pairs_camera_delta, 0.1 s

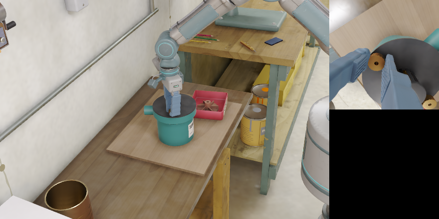R 24 -2 1529, 6 83 55, -34 -50 79, 25. Base. Camera 1017, -6 -83 -55

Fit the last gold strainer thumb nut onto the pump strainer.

position x=+5 y=+4 z=+2 rotation rx=+1.0 ry=+13.5 rz=+8.0 grip=-25 | base forward=+0 left=+0 turn_left=+0.0
